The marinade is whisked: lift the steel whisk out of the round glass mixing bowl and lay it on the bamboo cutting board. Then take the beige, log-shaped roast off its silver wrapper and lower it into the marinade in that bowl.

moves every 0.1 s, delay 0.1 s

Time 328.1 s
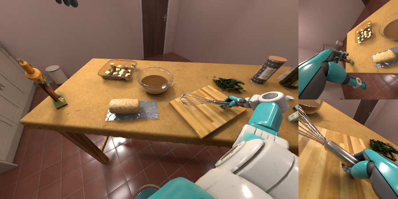C545 R590595328453588504508500600000t510530579i514533581m503527579r493530578l482534571e570567271 L471501302500600500551500414063t510508581i514431582m503430583r492430580l481431568e462502251

Rt501513494i499489494m500499499
Rt498494503i500511502m499514504r499507503l500502501
Rt498468503i501535500m498535504r497528504l497513502
Rt499451494i502549491m498551497r498545497l495532498
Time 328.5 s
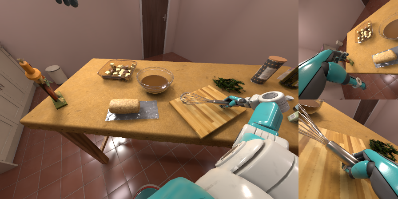C545 R590595328453588504508500600000t509527581i514539583m502534582r492534580l482535571e570567271 L471501302500600500551500414063t510508581i514431582m503430583r492430580l481431568e462502251

Rt501456488i500541486m501545488r500547488l497541487
Rt502474488m502527488l501534482
Rt501489492i499508494r502515491l502517488
Rt501496497m501505497r501506495l502507492
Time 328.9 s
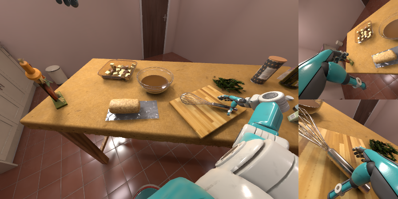C545 R590594328453588504508500600063t510478573i514586571m502585573r491584571l478579559e570567271 L471501303500600500551500414063t510508581i514431582m503430583r492430580l481431568e462502252

Rt500498498l501503496
Rm500501499r500501499
hold
R498496498
